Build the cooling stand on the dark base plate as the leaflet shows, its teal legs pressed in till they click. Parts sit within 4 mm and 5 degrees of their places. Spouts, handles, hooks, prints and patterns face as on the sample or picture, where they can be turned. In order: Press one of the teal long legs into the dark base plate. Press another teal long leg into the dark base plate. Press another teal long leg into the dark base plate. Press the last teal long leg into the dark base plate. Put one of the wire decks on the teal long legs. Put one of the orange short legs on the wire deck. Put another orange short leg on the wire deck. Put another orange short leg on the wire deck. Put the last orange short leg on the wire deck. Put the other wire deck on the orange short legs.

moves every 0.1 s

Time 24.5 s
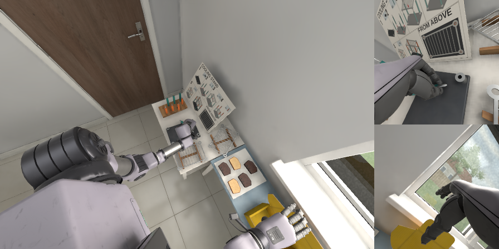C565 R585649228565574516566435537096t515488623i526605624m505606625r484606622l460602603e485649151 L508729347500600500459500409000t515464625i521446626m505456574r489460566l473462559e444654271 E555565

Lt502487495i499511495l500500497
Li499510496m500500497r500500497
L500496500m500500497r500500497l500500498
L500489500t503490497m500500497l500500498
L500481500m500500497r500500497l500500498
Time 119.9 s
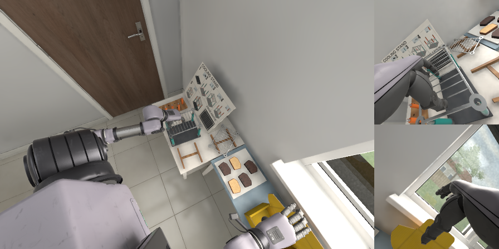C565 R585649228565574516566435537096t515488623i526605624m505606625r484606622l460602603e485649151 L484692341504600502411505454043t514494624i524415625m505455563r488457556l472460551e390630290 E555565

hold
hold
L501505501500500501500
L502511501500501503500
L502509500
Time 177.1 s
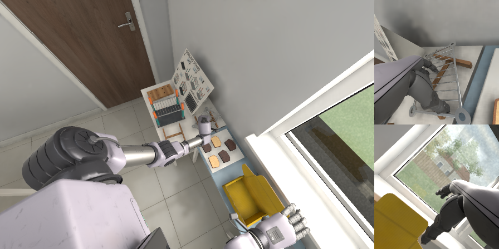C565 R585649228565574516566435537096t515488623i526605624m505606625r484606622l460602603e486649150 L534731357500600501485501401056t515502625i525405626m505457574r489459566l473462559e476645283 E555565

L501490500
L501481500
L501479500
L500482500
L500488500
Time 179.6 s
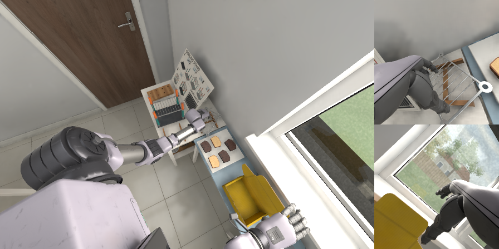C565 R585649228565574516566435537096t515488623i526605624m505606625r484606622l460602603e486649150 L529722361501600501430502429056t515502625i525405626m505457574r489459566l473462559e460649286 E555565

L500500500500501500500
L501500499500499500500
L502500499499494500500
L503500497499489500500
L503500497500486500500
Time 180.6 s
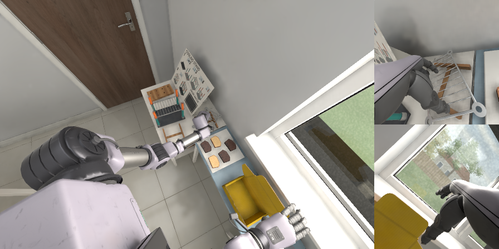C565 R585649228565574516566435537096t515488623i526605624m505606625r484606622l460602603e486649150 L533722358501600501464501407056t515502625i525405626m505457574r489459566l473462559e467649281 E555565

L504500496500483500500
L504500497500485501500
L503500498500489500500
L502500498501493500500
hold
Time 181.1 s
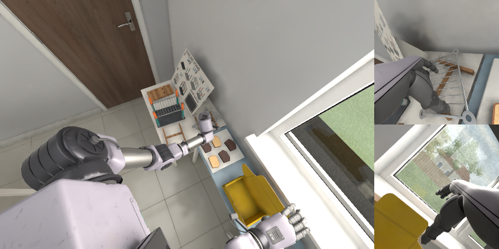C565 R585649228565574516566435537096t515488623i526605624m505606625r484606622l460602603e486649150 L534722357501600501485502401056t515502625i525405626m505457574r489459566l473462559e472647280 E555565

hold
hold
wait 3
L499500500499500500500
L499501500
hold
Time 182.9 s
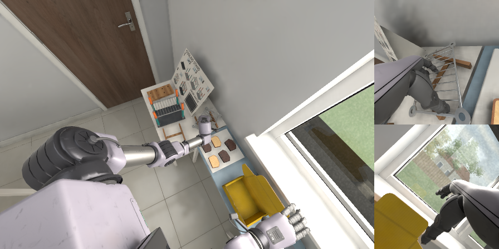C565 R585649228565574516566435537096t515488623i526605624m505606625r484606622l460602603e486649150 L534731356500600501485501401056t515502625i525405626m505457574r489459566l473462559e476645283 E555565

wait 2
Lt500499500i500502500
Lt500496500i499505500
hold
Lt500496500i499505500
hold
Lt500489501i499511501m500500498r500500498l500500498
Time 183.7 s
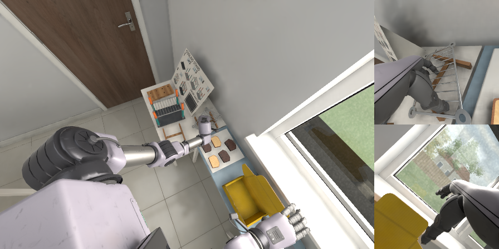C565 R585649228565574516566435537096t515488623i526605624m505606625r484606622l460602603e486649150 L534731356500600501485501401051t515499624i524409626m505457574r489459566l473462559e476645283 E555565

Lt501480500i499519500m500500497r500500497
Lt501478500i498521499m500500497l500500497
L501499499t502477499i498522498m500500497r500500497
L506497488m500500497r500500497l500500498
L511494477m500500497l500500498
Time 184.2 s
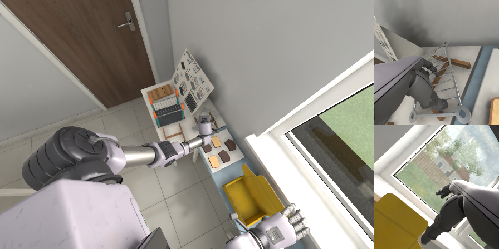C565 R585649228565574516566435537096t515488623i526605624m505606625r484606622l460602603e486649150 L535730355500600501485501401043t514494625i524415625m505457570r489459561l473462556e476645282 E555565

L508485480t503480499m500500497r500500497l500500498
L500474492501501500500
L492462497501504500500m500500497r500499497l500499498
L486456494500506500500
L482453491500508500500m500500497r500499498l500499498
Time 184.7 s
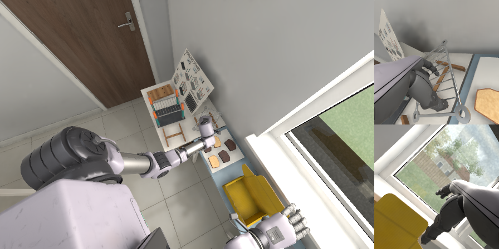C565 R585649228565575516566435537096t515488623i526605624m505606625r484606622l460602603e486649150 L534715348501600501480501402043t514494625i524416625m505457565r488459557l473461553e468650271 E555565

L481450492501508500500
L481450493501508500500
L482452493500508500500m500499499r500499499l500499499
L482451492500508500500
L481452493500508500500
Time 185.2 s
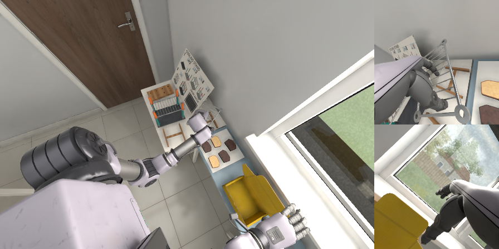C565 R585649228565575516566435537096t515488623i526605624m505606625r484606622l460602603e486649150 L524689343501600502466502406043t514494625i524416625m505456563r488457556l472460551e456653264 E555565

L477454499501508500500
L473459507501509500500
L468471520500509500500
L465483531500509500500
L464493538500508500500
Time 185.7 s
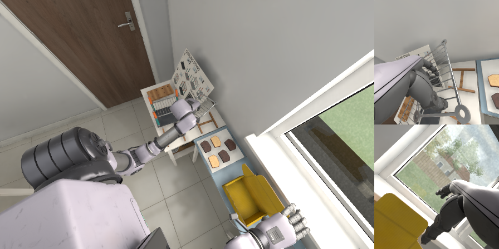C565 R585649228565575516566435538096t515488623i526605624m505606625r484606622l460602603e486649150 L508672350502600502451503413043t514494625i524416625m505456563r488457555l472460551e436652279 E555565

L465497539501508499500
L465499539501508499500
L464499540500508499500
L465500540500507499500
L464499540501507499500
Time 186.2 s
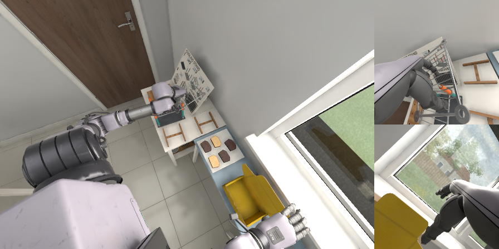C565 R585649228565575516566435538096t515488623i526605624m505606625r484606622l460602603e486649150 L489671370503600502438503421043t514494625i524416625m505456563r488457555l472460551e401626309 E555565

L465499538501507500500
L468499537501507500500
L474499531501506499500
L481499523501505499500
L491499511
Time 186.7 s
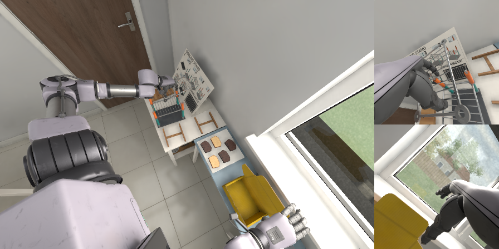C565 R585649228565575516566435537096t515488623i526605624m505606625r484606622l460602603e486649150 L474671387504600503429505429043t514494625i524416625m505456563r488457555l472460551e392594325 E555565

L497499504
hold
hold
B499500500
B490500500
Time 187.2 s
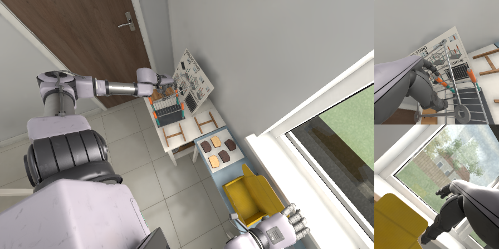C565 R585649228565574516566435537096t515488623i526605624m505606625r484606622l460602603e486649150 L473671388504600503429505430043t514494625i524416625m505456563r488457555l472460551e392592326 E555565

B475499500
B461498500
B456497500
B460498500
B474499500
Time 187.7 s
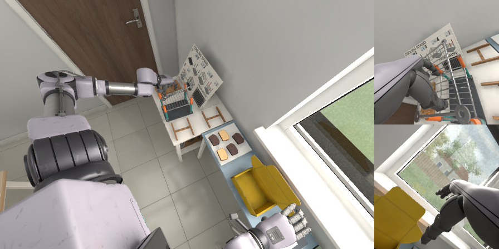C565 R582650229565575516566435538096t515488623i526605624m505606625r484606622l460602603e485650153 L470672389504600503429505429043t514494625i524416625m505456563r488457555l472460551e390593328 E555565

hold
hold
hold
hold
hold
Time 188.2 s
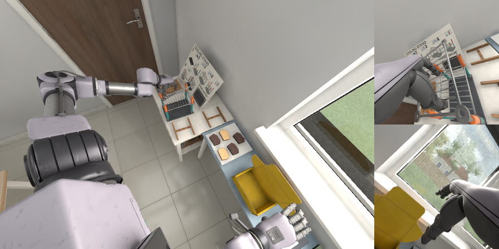C565 R586650233565575516566435537096t515488623i526605624m505606625r484606622l460602603e487650155 L474672393504600503429505430043t514494625i524416625m505456563r488457555l472460551e393593331 E555565

hold
L500504501
L500510500
L501512499
L501510500
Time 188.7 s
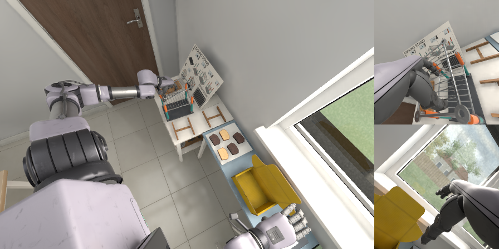C565 R586649233565574516566435537096t515488623i526605624m505606625r484606622l460602603e486650155 L474676393504600503429505430043t514494625i524416625m505456563r488457555l472460551e393601328 E555565

L500505501
L500502500
hold
hold
hold
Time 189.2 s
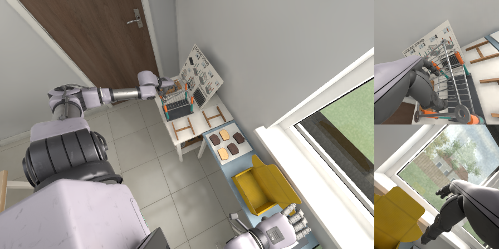C565 R586650233565574516566435537096t515488623i526605624m505606625r484606622l460602603e486650155 L474677393504600503429505430043t514494625i524416625m505456563r488457555l472460551e393605326 E555565

hold
L500499501
hold
hold
hold
L501498500501501502500
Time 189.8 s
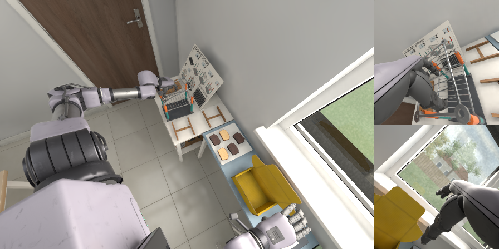C565 R586649233565574516566435537096t515488623i526605624m505606625r484606622l460602603e487650155 L474677393504600503429505430043t514494625i524416625m505456563r488457555l472460551e393605326 E555565

L501498499503503505500
L502502498505505508500
L502508497506505510500
L503510496506505509500
L502509497505505508500
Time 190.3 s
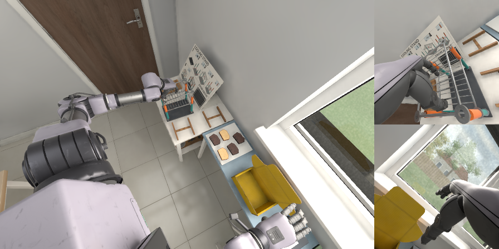C565 R586649233565574516566435537096t515488623i526605624m505606625r484606622l460602603e486650155 L475679392490599511424500435043t514494625i524416625m505456563r488457555l472460551e397615322 E555565

L501505499503503505500
L501501500501501502500
hold
hold
hold
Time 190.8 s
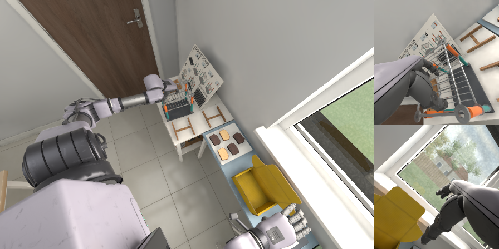C565 R586650233565574516566435537096t515488623i526605624m505606625r484606622l460602603e486650155 L475680392486598514422498438043t514494625i524416625m505456563r488457555l472460551e399619320 E555565

L499501500
L498502501500501499500
L498504501
L499505501
L501505500
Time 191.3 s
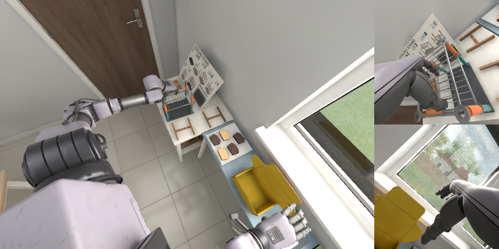C565 R586650233565574516566435537096t515488623i526605624m505606625r484606622l460602603e487650155 L474682392487598514421498438043t514494625i524416625m505456563r488457555l472460551e399619320 E555565

L501505500
L500505500
L500505500
L500505500
L500505500
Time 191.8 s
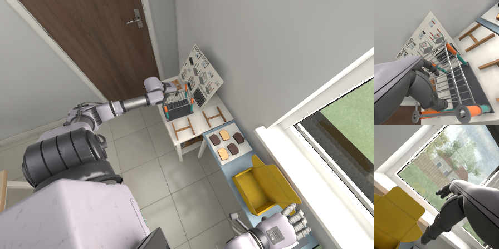C565 R586649233565574516566435537096t515488623i526605624m505606625r484606622l460602603e486650155 L474685392487598514421498438043t514494625i524416625m505456563r488457555l472460551e401622318 E555565

hold
L500501500
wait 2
L500501500t503485500i499513500
L500501501t501495500i500504500
L499500501499500499500t500501500i500500501
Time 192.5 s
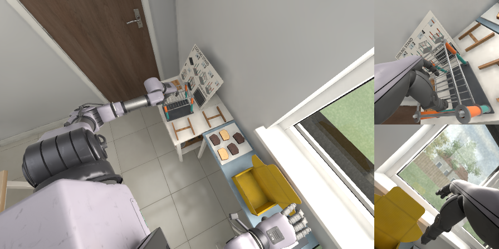C565 R586650233565574516566435537096t515488623i526605624m505606625r484606622l460602603e486650155 L474686392487598514421498438045t514495624i524415625m505456563r488457555l472460551e401623317 E555565

L499499502498500498500i500499500
L498497504496501495500
L498496505493502493500t500500501
L497495506492501492500t500502500i500498500
L498494507492501492500t500506500i501493500m500501503r500501503l500501502
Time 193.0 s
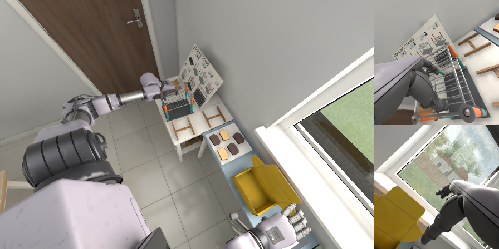C565 R586649233565574516566435537096t515488623i526605624m505606625r484606622l460602603e487650155 L474685394498600503420500440050t514498625i524411626m505456563r488457556l472460551e399616322 E555565

L498493505495501495500t501507500i501492500m500500506r500501505l501502505
L499492502i501494500m500500507r500501506l501502506
L501490499t500502499i500495499m500500506r500501506l500501505
L501487500t500500499i500498500m500500506r500502506l500500504
L500483501t500497500i500505500m500500503r500501503l500500502
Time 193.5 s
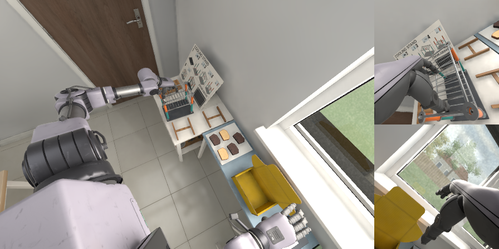C565 R586649233565574516566435537096t515488623i526605624m505606625r484606622l460602603e487650155 L474679394501600501420501440053t515501625i525407626m505456573r489460565l473462559e396608326 E555565

L500480500t500488501i499515500m500500499r500500499l500500499
L500486500t501484501i499518500m500500497r500500497l500500497
L500496500t500504499i501493499m500500501r500500501l500500501
Li501486500m500500503
hold
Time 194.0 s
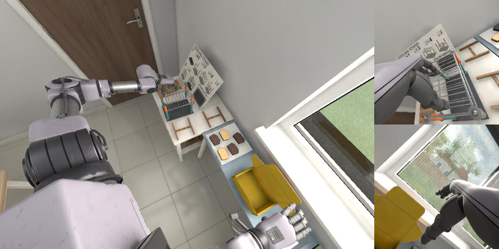C565 R586649233565574516566435537096t515488623i526605624m505606625r484606622l460602603e486650155 L474675394501600501420501440051t515499625i525408626m505456574r489460565l473462559e395599330 E555565

Lr500500501
L498499504t500503500i500497500
L494496513t500506500i501495500
L489492524t500508499i501492499
L485488534t500509499i501492499
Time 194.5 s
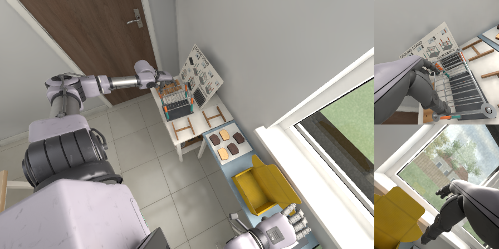C565 R586649233565574516566435537096t515488623i526605624m505606625r484606622l460602603e486650155 L470673401501600501420501441064t515508624i525399626m505456574r489460566l473462560e396597332 E555565

L482487540
L481487542
L483488537i500499500
L486490529
L491494519
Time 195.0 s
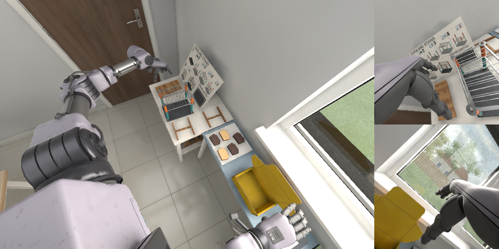C565 R586649233565574516566435537096t515488623i526605624m505606625r484606622l460602603e486650155 L462666420501600500420501441071t515512623i526396625m505456574r489460566l473462560e404601336 E555565

L496498509
hold
hold
hold
hold
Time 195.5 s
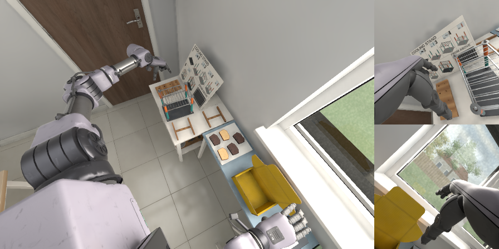C565 R586650233565574516566435537096t515488623i526605624m505606625r484606622l460602603e486650155 L461666421501600500420501441071t515512623i526396625m505456574r489460566l473462560e406603336 E555565

hold
hold
hold
hold
hold
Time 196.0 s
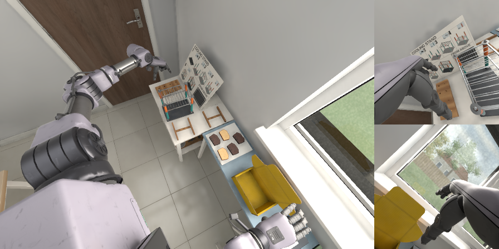C565 R586649233565574516566435537096t515488623i526605624m505606625r484606622l460602603e486650155 L461666421501600501420501441071t515512623i526396625m505456574r489460566l473462560e406602336 E555565

hold
hold
hold
hold
hold
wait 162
done
